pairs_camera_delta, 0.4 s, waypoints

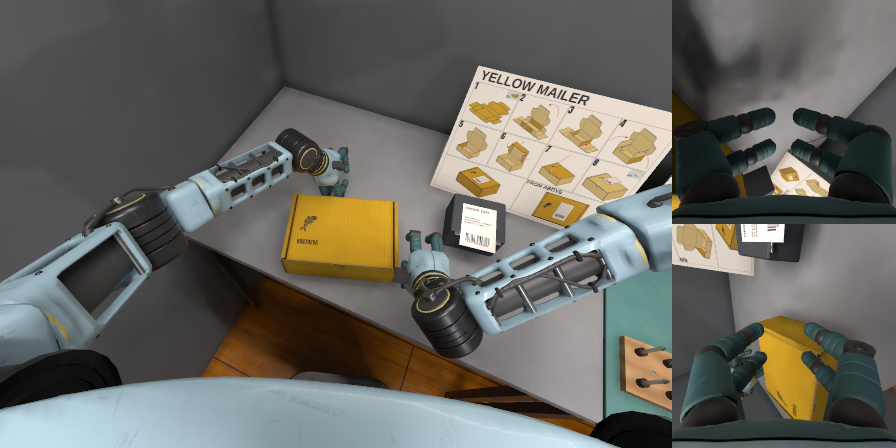R 158 57 590, 9 -29 95, -9 95 29, 40, tips 19 -28 131, 19 28 131, -19 28 131, -19 -28 131. L 16 -121 789, 42 10 90, 9 -99 7, 14, tips 19 15 109, 19 -15 109, -19 -16 109, -19 15 109. Base. Head 6 59. Camera 1468, 0 -51 -86

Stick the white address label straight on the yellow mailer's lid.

R: position x=+135 y=+31 z=+23 rotation rx=+24.8 ry=+9.1 rz=+4.8 grip=+1 thumb thumb_x=+0 thumb_y=+0 thumb_z=+1 index index_x=+0 index_y=+0 index_z=+0 middle middle_x=+0 middle_y=+0 middle_z=+0 ring ring_x=+0 ring_y=+0 ring_z=+0 | L: position x=+1 y=+0 z=+0 grip=-1 thumb thumb_x=+0 thumb_y=+0 thumb_z=+0 index index_x=+0 index_y=+0 index_z=+0 middle middle_x=+0 middle_y=+0 middle_z=+0 ring ring_x=+0 ring_y=+0 ring_z=+0 | head pan=+0.2 tilt=-0.1
